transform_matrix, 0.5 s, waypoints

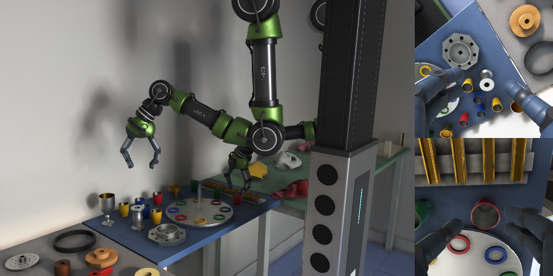R 353 -92 875, 0 0 -100, -100 -6 0, 49, tips 0 -34 146, 12 32 147, -12 32 147. L 381 391 1076, 0 0 -100, 64 77 0, 49, tips 0 34 145, 12 -32 147, -12 -32 147. Base. Camera -530 1118 1410, 64 -74 -21, -75 -66 1
right matrix: 0.059 -0.998 0.004 0.353 -0.998 -0.059 -0.004 -0.092 0.004 -0.004 -1.000 0.875; gripper: 0.049; thumb: 0.000 -0.034 0.146; index: 0.012 0.032 0.147; middle: -0.012 0.032 0.147
left matrix: -0.769 0.639 0.004 0.381 0.639 0.769 0.001 0.391 -0.002 0.003 -1.000 1.076; gripper: 0.049; thumb: 0.000 0.034 0.145; index: 0.012 -0.032 0.147; middle: -0.012 -0.032 0.147
base: 0.000 0.000 0.000

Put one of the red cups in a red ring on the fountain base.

right matrix: 0.050 -0.999 -0.001 0.352 -0.999 -0.050 0.001 -0.091 -0.001 0.001 -1.000 0.850; gripper: 0.038; thumb: 0.000 -0.029 0.146; index: 0.012 0.027 0.147; middle: -0.012 0.027 0.147
left matrix: -0.769 0.639 0.006 0.382 0.639 0.769 0.000 0.391 -0.004 0.004 -1.000 1.076
